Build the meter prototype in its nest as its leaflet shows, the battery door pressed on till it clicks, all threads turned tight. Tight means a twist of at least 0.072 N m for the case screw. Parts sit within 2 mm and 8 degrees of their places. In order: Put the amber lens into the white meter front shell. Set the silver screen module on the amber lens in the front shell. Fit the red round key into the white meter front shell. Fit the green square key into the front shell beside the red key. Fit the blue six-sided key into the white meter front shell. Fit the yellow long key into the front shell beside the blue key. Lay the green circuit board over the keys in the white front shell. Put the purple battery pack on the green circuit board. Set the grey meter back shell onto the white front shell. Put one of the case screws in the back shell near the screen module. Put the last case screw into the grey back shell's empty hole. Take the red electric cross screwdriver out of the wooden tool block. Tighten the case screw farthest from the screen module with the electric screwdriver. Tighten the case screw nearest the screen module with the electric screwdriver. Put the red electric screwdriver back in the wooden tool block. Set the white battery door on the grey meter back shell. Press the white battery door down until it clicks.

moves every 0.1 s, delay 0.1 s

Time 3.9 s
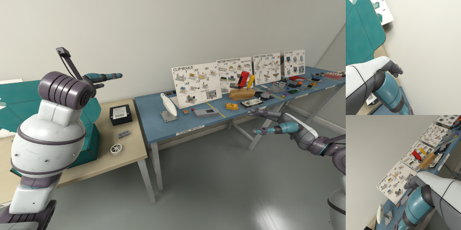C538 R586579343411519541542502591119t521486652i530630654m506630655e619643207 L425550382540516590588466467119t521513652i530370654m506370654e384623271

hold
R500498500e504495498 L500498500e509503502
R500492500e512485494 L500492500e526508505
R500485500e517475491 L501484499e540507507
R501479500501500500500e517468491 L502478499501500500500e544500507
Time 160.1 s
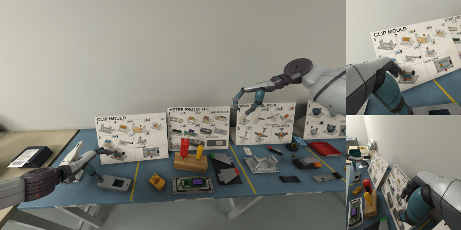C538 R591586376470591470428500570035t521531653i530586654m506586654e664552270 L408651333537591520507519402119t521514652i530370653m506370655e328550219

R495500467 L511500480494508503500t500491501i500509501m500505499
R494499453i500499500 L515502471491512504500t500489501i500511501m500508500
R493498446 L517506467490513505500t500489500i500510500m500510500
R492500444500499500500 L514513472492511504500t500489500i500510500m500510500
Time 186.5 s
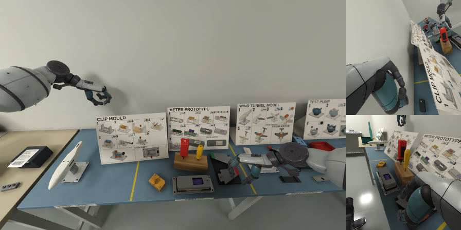C538 R583652319471591469427500568034t521531653i530585654m506586654e673551236 L397594400510599505410511459000t524454634i528432636m509446584e344552280

L540486461e486493475
L541491460e488493477
L542498461e490496479
L543505461
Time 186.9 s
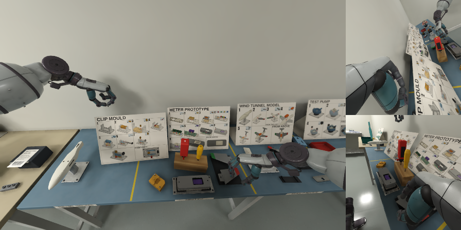C538 R583651319471591469427500568034t521531653i530585654m506586654e673551236 L414588383510599505410511459000t524454634i528432636m509446584e339549270

L543514462
L541519464
L540525467
L539529468
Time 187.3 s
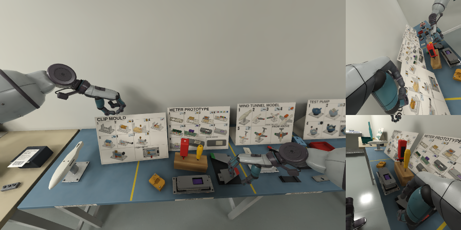C538 R583652319471591469427500568034t521531653i530585654m506586654e673551236 L429593370510599505410511459000t524454634i528432636m509446584e337551266

L538532469e498505496
L537532469
L537532469
L538532469
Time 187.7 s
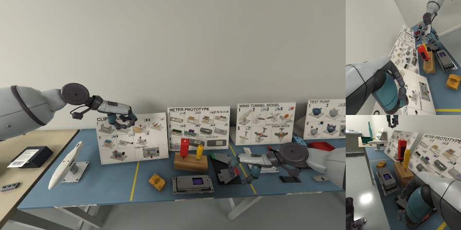C538 R583652319471591469427500568034t521531653i530585654m506586654e673551235 L446607355511599504410511459000t524454634i528432636m509446584e337554265

L538533469
L538533470
L538532470e506511512
L538532470
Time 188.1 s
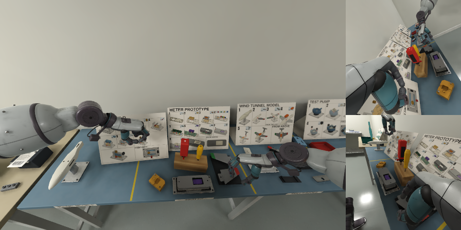C538 R583651319471591469427500568034t521531653i530585654m506586654e673551236 L462620342511599504410512459000t524454634i528432636m509446584e339559269

L538531470
L539531471
L540527475
L541525477
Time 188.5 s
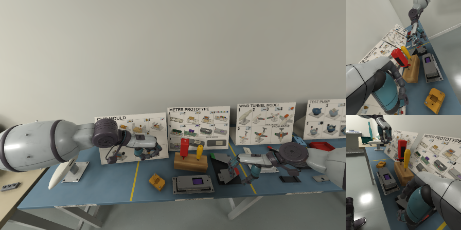C538 R583652319471591469427500568034t521531653i530585654m506586654e673551236 L478633330511599504410512459000t524454634i528432636m509446584e345568277

L541523479e523528526
L541522481e525529526
L541521483e528532525
L540521483e530535523
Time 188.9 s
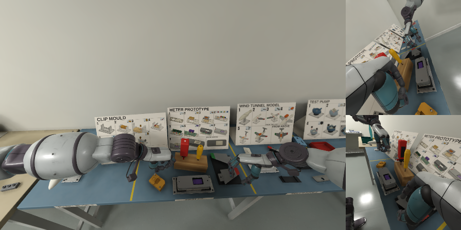C538 R583652319471591469427500568034t521531653i530585654m506586654e673551236 L494642322511599504410512459000t524454634i528432636m509446584e355580288

L535523486e528533518
L528525489
L516526493
L506524496
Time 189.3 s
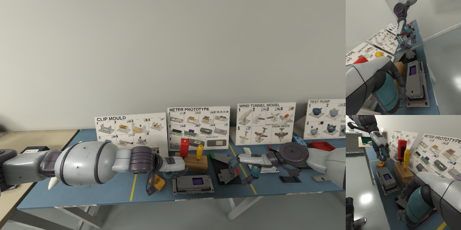C538 R583651319471591469427500568034t521531653i530585654m506586654e673551235 L508652317511599504410512459000t525454634i528432636m509446584e364592293

L501515499
hold
hold
hold
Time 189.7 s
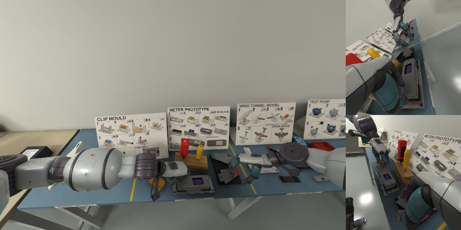C538 R583651319471591469427500568034t521531653i530585654m506586654e673551236 L509657316511599504410512459000t525454634i528432636m509446584e365595292

L500503500
L500507501
L499508501
L499506500
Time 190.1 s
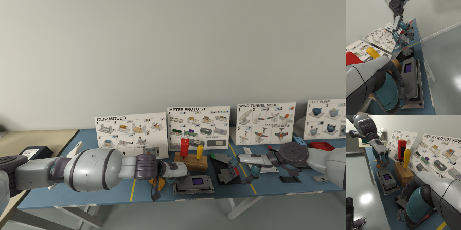C538 R583652319471591469427500568034t521531653i530585654m506586654e673551236 L509659317511599504410512459000t525454634i528432636m509446584e365595292

hold
hold
hold
hold
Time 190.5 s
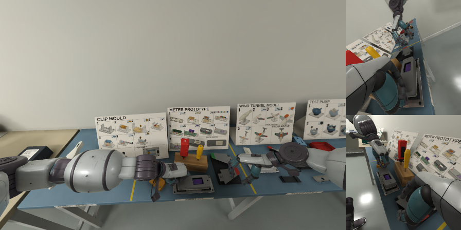C538 R583652319471591469427500568034t521531653i530585654m506586654e673551236 L508660317511599504410512459000t524455634i528432635m509446584e365596292

L501498500
L501495500
L501493501
L500492500
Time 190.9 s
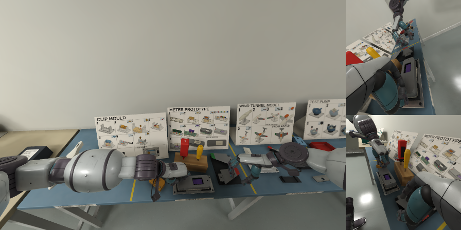C538 R583651319471591469427500568034t521531653i530585654m506586654e673551235 L509658316511599504410512459000t524455634i528432635m509446584e365596292

hold
hold
hold
L500500501500494500500
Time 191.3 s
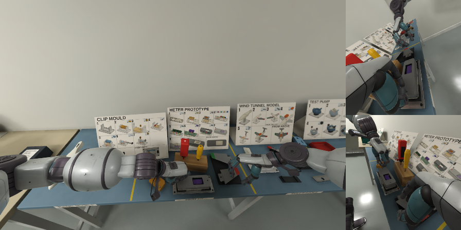C538 R583651319471591469427500568034t521531653i530585654m506586654e673551236 L509657316511599504410512459000t524455634i528432635m509446584e365595292

L500500500500488500500
L500501499500483500500e505520490
L500500499500481500500
L500500499501481500500
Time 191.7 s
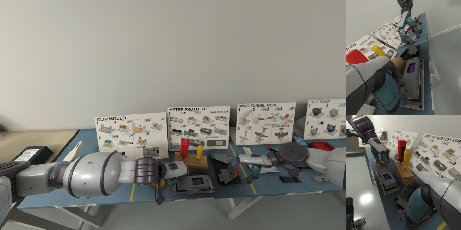C538 R583652319471591469427500568034t521531653i530585654m506586654e673551236 L508657317510599506420512441000t524455634i528432635m509446584e367602289

L500501499501481500500
L500500499501481500500
L500500499500480500500
L500500499500480500500e518525497
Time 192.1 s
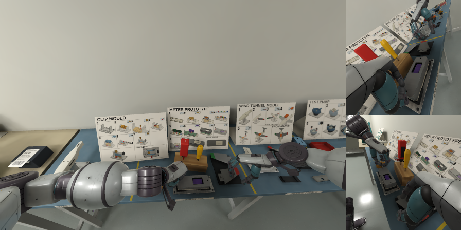C538 R583652319471591469427500568034t521531653i530585654m506586654e673551236 L508657317509599508439512422000t524455634i528432635m509446584e371612285

L500500499501480501500
L501500499501481501500
L501500499501481501500
L501501499500483501500e521519499
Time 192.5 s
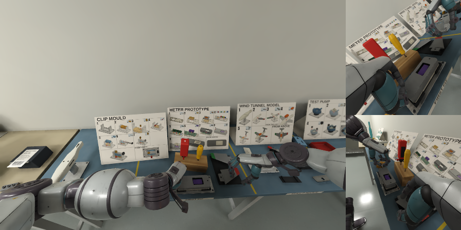C538 R583651319471591469427500568034t521531653i530585654m506586654e673551235 L508657317506599511462512408000t524455634i528432635m509446584e379622283

L501501499500487501500
L500500500501493501500
hold
hold
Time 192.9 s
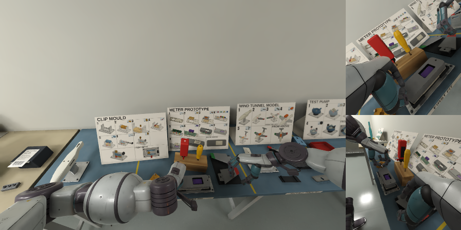C538 R583652319471591469427500568034t521531653i530585654m506586654e673551236 L508657317504599512474512404000t524455634i528432635m509446584e384626284

hold
L500501501496500501500
L501502502492500502500
L501501503489500502500
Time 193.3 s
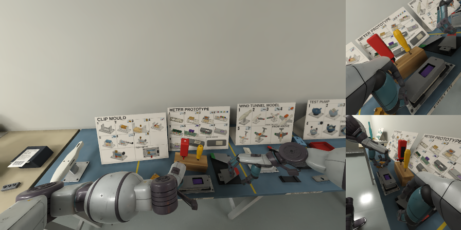C538 R583652319471591469427500568034t521531653i530585654m506586654e673551236 L508658317503600507474507404000t524455634i528432635m509446584e385626285

L501501502489500502500
L500501502490501502500e504495511
L499502501491501502500
L499501501494500501500
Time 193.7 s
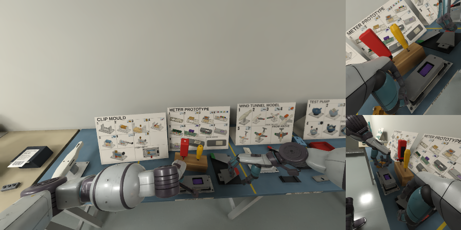C538 R583652319471591469427500568034t521531653i530585654m506586654e673551236 L508658317500600494473494404000t524455634i528432635m509446584e387624288

hold
Lt499496498i500503499m500499499
hold
hold
